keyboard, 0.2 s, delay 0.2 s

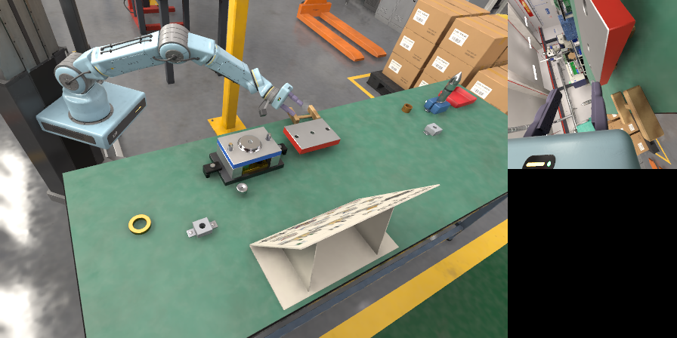R 242 677 917, 82 30 -49, -25 95 16, 48. Camera 765, 10 74 66, 99 -13 0

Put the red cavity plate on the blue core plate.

> a4 f6 s1 e2 j1
